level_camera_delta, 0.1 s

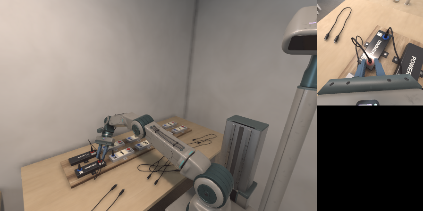R -327 585 779, -13 77 -62, -98 -1 20, 26. Base. Camera 646, 1 30 96, 100 -4 0

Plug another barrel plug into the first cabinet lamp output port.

R503489506 B500500500
